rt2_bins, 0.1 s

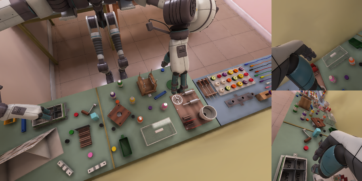R 680 -409 116, 0 0 -100, 33 94 -1, 12, tips 21 42 154, 30 74 155, 6 74 155. L 724 238 300, 0 0 -100, -100 0 0, 119, tips 22 14 152, 30 -130 154, 6 -130 154. Base. Camera 957 14 767, -41 12 -91, 27 96 0

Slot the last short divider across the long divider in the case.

0 133 134 129 128 128 112 228 128 128 128 128 128 128 128 128 128 128 128 128 128 128 128 0 128 128 128 128 128 128 128 128 128 128 128 128
